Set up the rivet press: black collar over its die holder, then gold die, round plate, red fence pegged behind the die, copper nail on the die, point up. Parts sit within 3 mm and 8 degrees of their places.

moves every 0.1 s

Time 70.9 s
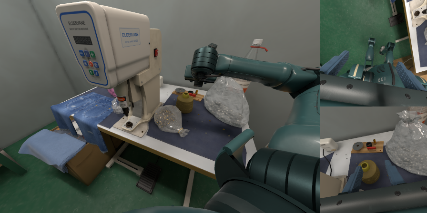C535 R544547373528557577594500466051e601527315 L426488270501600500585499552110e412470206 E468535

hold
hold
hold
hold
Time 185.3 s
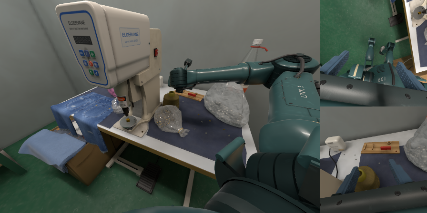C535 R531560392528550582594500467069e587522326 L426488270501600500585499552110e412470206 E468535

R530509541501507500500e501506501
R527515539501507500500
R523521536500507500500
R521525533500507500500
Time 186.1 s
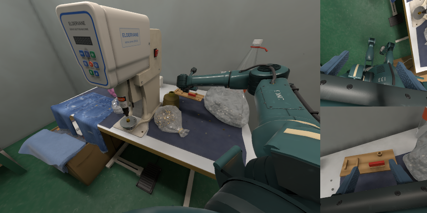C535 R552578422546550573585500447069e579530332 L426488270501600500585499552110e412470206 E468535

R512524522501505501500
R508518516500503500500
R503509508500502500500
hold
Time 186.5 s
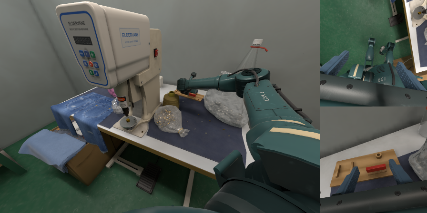C535 R557586429550550571581500442069e574533336 L426488270501600500585499552110e412470206 E468535

R499500500
hold
hold
R499500500
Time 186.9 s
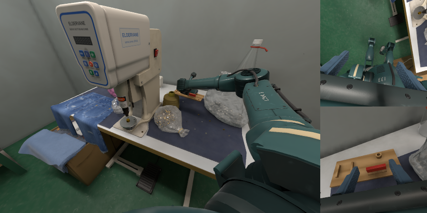C535 R557586429550550571581500442069e573533336 L426488270501600500585499552110e412470206 E468535

hold
R498500500
hold
hold
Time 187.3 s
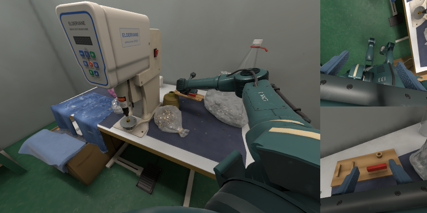C535 R556586429550550571581500442069e573533336 L426488270501600500585499552110e412470206 E468535

hold
hold
hold
hold
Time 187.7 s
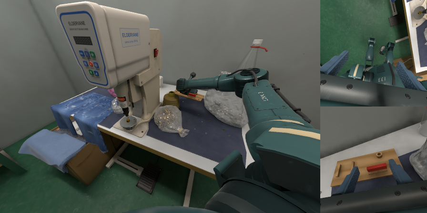C535 R556586429550550571581500442069e573533336 L426488270501600500585499552110e412470206 E468535

hold
hold
hold
hold
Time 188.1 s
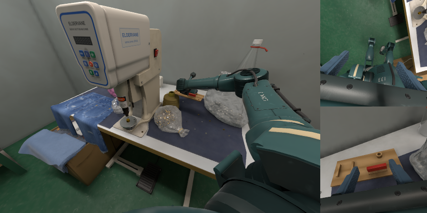C535 R556586429550550571581500442069e573533336 L426488270501600500585499552110e412470206 E468535

hold
hold
hold
hold
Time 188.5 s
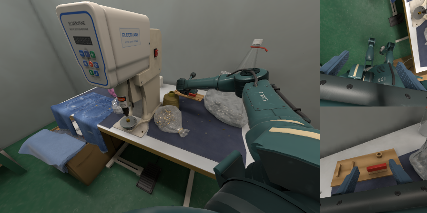C535 R556586429550550571581500442069e573533336 L426488270501600500585499552110e412470206 E468535

hold
hold
hold
hold
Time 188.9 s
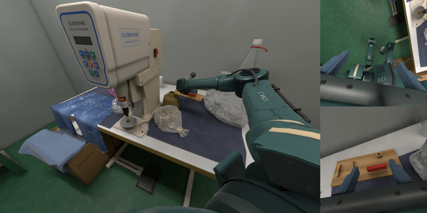C535 R556586429550550571581500442069e573533336 L426488270501600500585499552110e412470206 E468535

hold
hold
hold
hold
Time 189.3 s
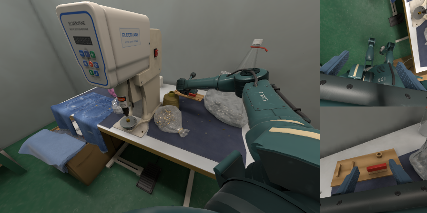C535 R556586429550550571581500442069e573533336 L426488270501600500585499552110e412470206 E468535

R504509504
R508518508
R509523510499499500500
R509520510
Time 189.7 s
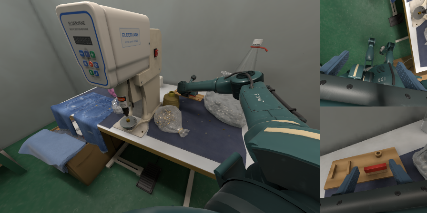C535 R559592432550550571582500442069e571536337 L426488270501600500585499552110e412470206 E468535

R507515509
R505511507
R503506504
hold
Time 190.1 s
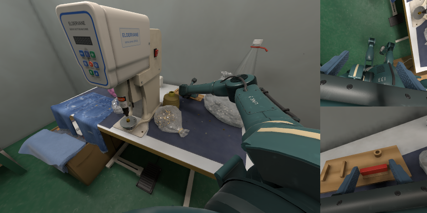C535 R561597435550550571582500443069e569539338 L426488270501600500585499552110e412470206 E468535

hold
hold
hold
hold
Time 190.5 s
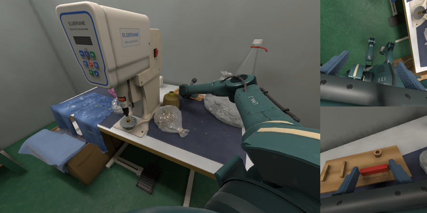C535 R561597435550550571582500443069e569539338 L426488270501600500585499552110e412470206 E468535

hold
R501500500
hold
hold
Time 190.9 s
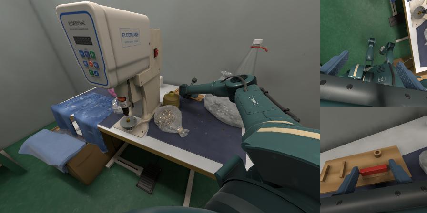C535 R562597435550550571582500443069e569539337 L426488270501600500585499552110e412470206 E468535

hold
hold
hold
hold
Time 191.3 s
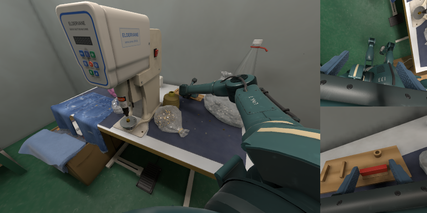C535 R561597435550550571582500443069e569539337 L426488270501600500585499552110e412470206 E468535

hold
hold
hold
hold
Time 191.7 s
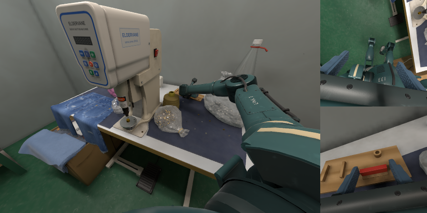C535 R562597435550550571582500443069e569539337 L426488270501600500585499552110e412470206 E468535

hold
hold
hold
hold
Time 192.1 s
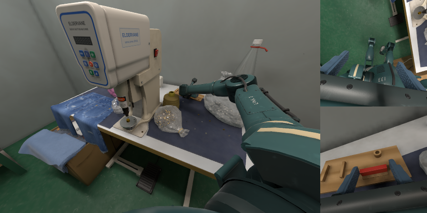C535 R562597435550550571582500443069e569539337 L426488270501600500585499552110e412470206 E468535

hold
hold
hold
hold
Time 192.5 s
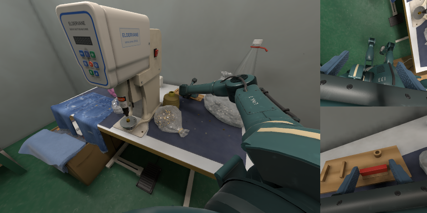C535 R561597435550550571582500443069e569539338 L426488270501600500585499552110e412470206 E468535

hold
hold
R500500500500500500460
R500500500500500500460
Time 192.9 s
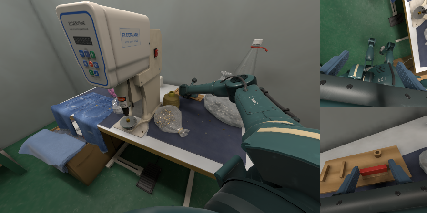C535 R561597435550550571582500443063e569539338 L426488270501600500585499552110e412470206 E468535

R500500500500500500460
R500500500500500500490
R500500500500500500490
R500500500500500500490
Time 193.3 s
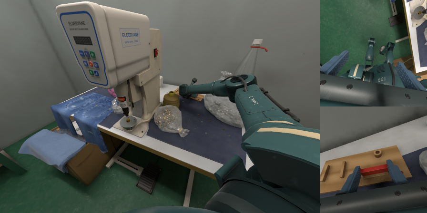C535 R561597435550550571582500443058e569539338 L426488270501600500585499552110e412470206 E468535

hold
hold
hold
hold
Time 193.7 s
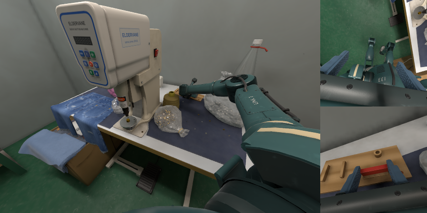C535 R561597435550550571582500443058e569539338 L426488270501600500585499552110e412470206 E468535

hold
hold
hold
hold
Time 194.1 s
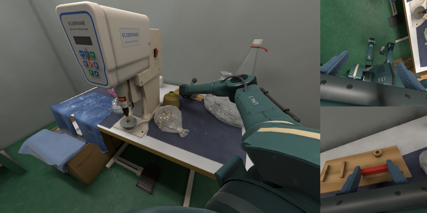C535 R561597435550550571582500443058e569539338 L426488270501600500585499552110e412470206 E468535

R500489500
R499476499
R495466492500498500500e514483494
R489464483500497500500e519479490
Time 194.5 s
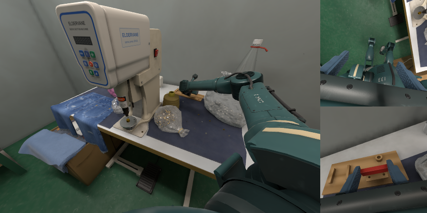C535 R561591435549551571582500443058e573535336 L426488270501600500585499552110e412470206 E468535

R484464473501495500500
R479466466500494500500
R477468463500493500500
R476469462500493500500
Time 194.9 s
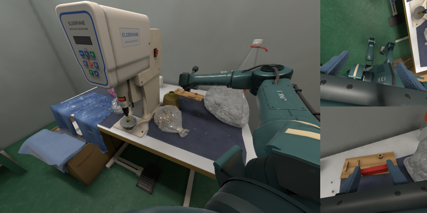C535 R552574420542550576587501451058e583529330 L426488270501600500585499552110e412470206 E468535

R476471461500493500500
R474472460500493500500
R472478459500493499500e506492494
R469483458500493500500
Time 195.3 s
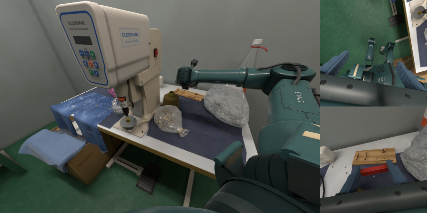C535 R541562403533550580592500461058e589527326 L426488270501600500585499552110e412470206 E468535

R468491457500493500500
R466496456500493500500
R465500457500493500500
R465502457499493500500e482490509
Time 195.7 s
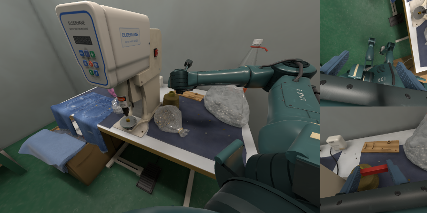C535 R529560387526550583595500470058e587525327 L426488270501600500585499552110e412470206 E468535

R465503456499493500500e478486510
R464502456500493500500e473485512
R464503456500493500500e467488514
R464504455499493500500e462487514
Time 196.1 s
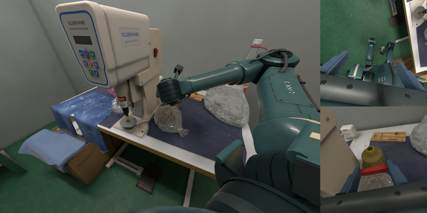C535 R512560366516549585598500481058e576519332 L426488270501600500585499552110e412470206 E468535

R463504455499493501500e455481511
R463504457499493501500e447470504
R460508460499494500500e437465499
R458513466499496500500e429466492
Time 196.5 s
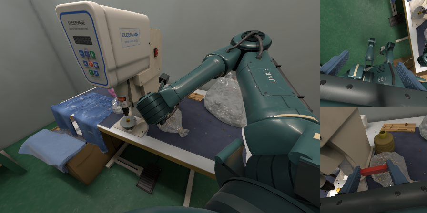C535 R496562348508550586600501491058e553508334 L426488270501600500585499552110e412470206 E468535

R456519473e427479490
R455523479499501500500e429492488
R456525488499504500500e436503487
R457525496500507500500e443512488
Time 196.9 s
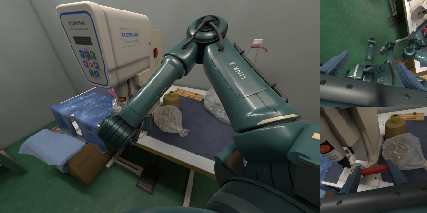C535 R477571339510550586599500489058e522503329 L426488270501600500585499552110e412470206 E468535

R462522503500510500500
R466520509499513500500
R470518512499514500500
R473517513500514500500
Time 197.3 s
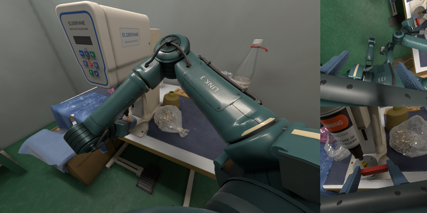C535 R462580342526550582595500470058e504513326 L426488270501600500585499552110e412470206 E468535

R478513512500512500500
R484509509500509501500
R492504505
hold
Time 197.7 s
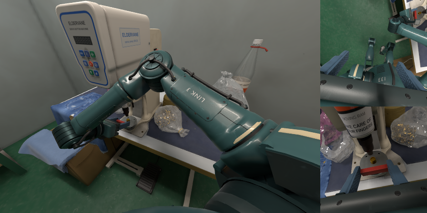C535 R455584346536550578591500458058e497520323 L426488270501600500585499552110e412470206 E468535

R500500500
hold
hold
hold
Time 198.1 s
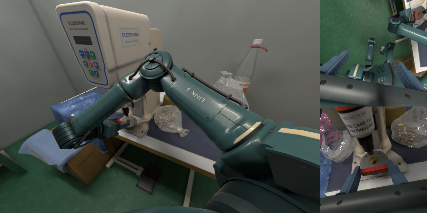C535 R455584346536550579591501458058e497520323 L426488270501600500585499552110e412470206 E468535

hold
hold
hold
hold
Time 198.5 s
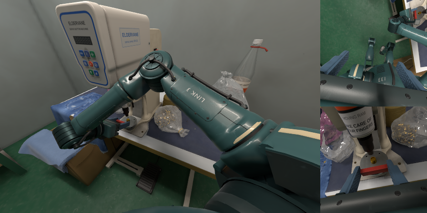C535 R455584346536550579591501458058e497520323 L426488270501600500585499552110e412470206 E468535

hold
hold
hold
hold
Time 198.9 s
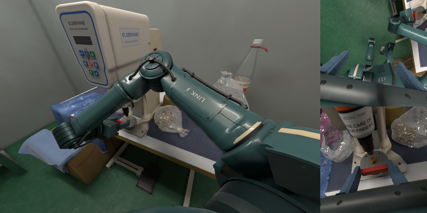C535 R455584346536550579591501458058e497520323 L426488270501600500585499552110e412470206 E468535

hold
hold
hold
hold
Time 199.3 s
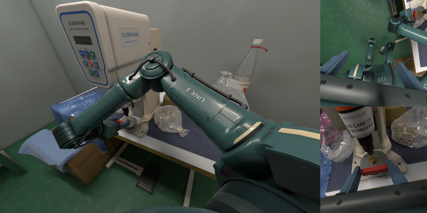C535 R455584346536550579591501458058e497520323 L426488270501600500585499552110e412470206 E468535

hold
hold
hold
hold
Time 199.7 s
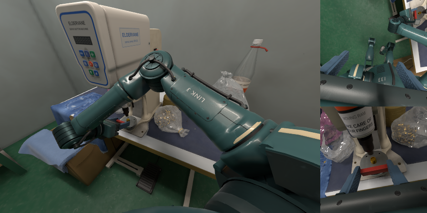C535 R455584346536550579591501458058e497520323 L426488270501600500585499552110e412470206 E468535

hold
hold
R500500502
R503500508500500499500
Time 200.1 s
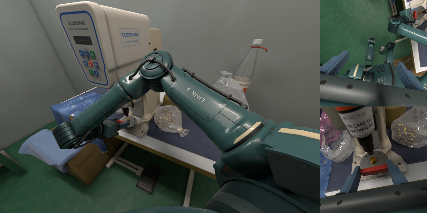C535 R455584346536550579591501458058e497520323 L426488270501600500585499552110e412470206 E468535

R507500516
R509499521
R509499522501501500500
R510500522
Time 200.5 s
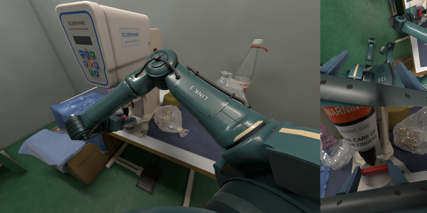C535 R458584353537550578591500458058e501519326 L426488270501600500585499552110e412470206 E468535

R509501521
R507503516
R504505510
R502505505
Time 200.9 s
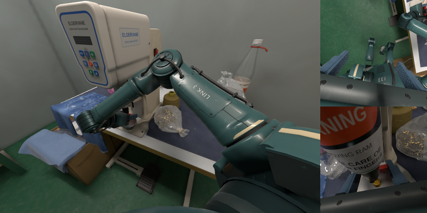C535 R461586361537549579590500457058e504520328 L426488270501600500585499552110e412470206 E468535

R501502501500500499500
hold
hold
R500500500
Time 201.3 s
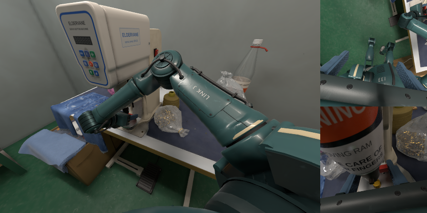C535 R461586361538549579590499457058e504520328 L426488270501600500585499552110e412470206 E468535

hold
hold
hold
hold
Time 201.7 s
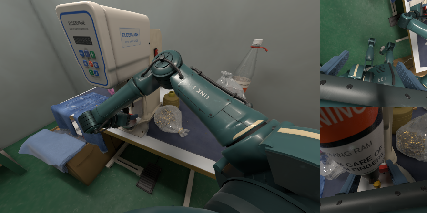C535 R461586361538549579590499457058e504520328 L426488270501600500585499552110e412470206 E468535

hold
hold
hold
hold
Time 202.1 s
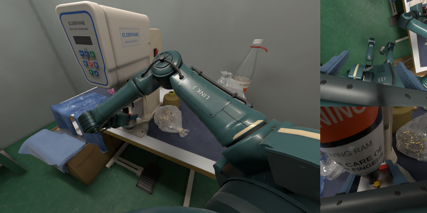C535 R461586361538549579590499457058e504520328 L426488270501600500585499552110e412470206 E468535

hold
hold
hold
hold
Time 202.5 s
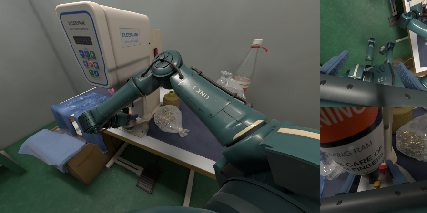C535 R461586361538549579590499457058e504520328 L426488270501600500585499552110e412470206 E468535

hold
hold
hold
R499500499
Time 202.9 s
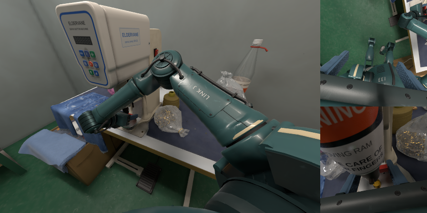C535 R461586361538549579590499457058e504520328 L426488270501600500585499552110e412470206 E468535

R499502499
R500504499
R500505500
R500506500
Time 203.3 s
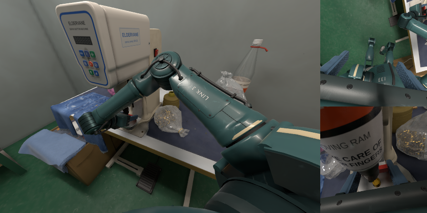C535 R461587361538549579590499457058e503521328 L426488270501600500585499552110e412470206 E468535

hold
hold
hold
hold
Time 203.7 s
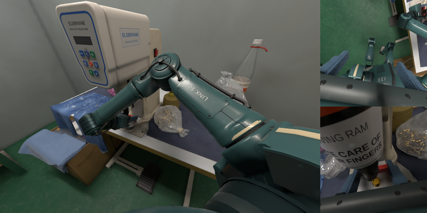C535 R461588361538549579590499457058e503522328 L426488270501600500585499552110e412470206 E468535

hold
hold
hold
hold
